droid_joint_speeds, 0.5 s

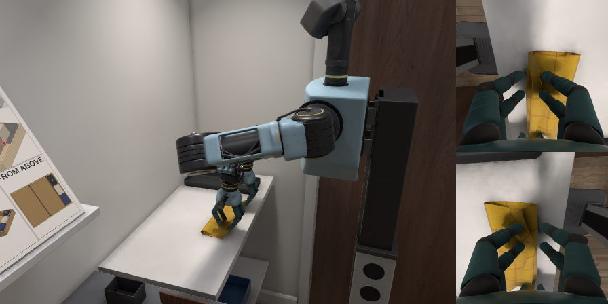R joints 14 26 -43 113 27 -100 -134, 377 -119 42, 7 1 -100, -100 -4 -7, 25, tips 18 -22 131, 19 20 131, -19 21 131, -19 -21 131. L joints 81 22 -117 106 -113 65 95, 370 49 42, 7 1 -100, 100 4 7, 27, tips 18 22 131, 19 -21 131, -19 -20 131, -19 20 131. Torso joints 790. Base. Camera -37 970 702, 37 -85 -37, -92 -39 -3

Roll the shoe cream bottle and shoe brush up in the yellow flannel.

[0.09, -0.10, -0.02, -0.05, 0.00, -0.08, 0.02, 0.38, 0.000, -0.048, 0.000, 0.000, 0.049, 0.000, 0.000, 0.045, -0.001, 0.000, -0.044, 0.000, 0.15, 0.22, -0.01, 0.13, 0.10, 0.00, -0.15, 0.73, 0.000, 0.000, 0.000, 0.000, 0.000, 0.000, 0.000, 0.000, 0.000, 0.000, 0.000, 0.000, 0.000, 0.000, 0.000, 0.000]
